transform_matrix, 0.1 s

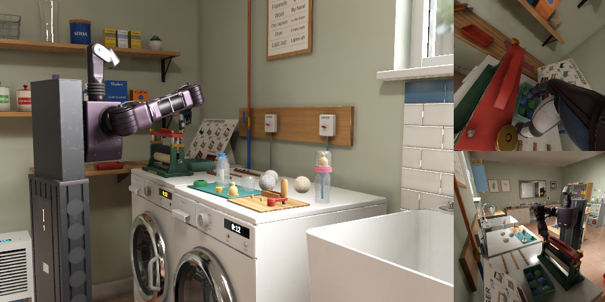R 561 110 1070, 0 0 -100, 58 82 0, 54, tips 13 11 104, 20 77 105, 5 78 105, -8 34 56, -18 33 50. Base. Camera -746 -1478 1157, 71 70 -9, 70 -71 0
matrix: -0.816 0.578 -0.001 0.561 0.578 0.816 -0.003 0.110 -0.001 -0.003 -1.000 1.070; gripper: 0.054; thumb: 0.013 0.011 0.104; index: 0.020 0.077 0.105; middle: 0.005 0.078 0.105; ring: -0.008 0.034 0.056; little: -0.018 0.033 0.050
base: 0.000 0.000 0.000

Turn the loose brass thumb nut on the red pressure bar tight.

matrix: -0.818 0.575 0.000 0.559 0.575 0.818 -0.002 0.105 -0.001 -0.002 -1.000 1.070; gripper: 0.064; thumb: 0.007 0.000 0.103; index: 0.020 0.078 0.106; middle: 0.005 0.078 0.106
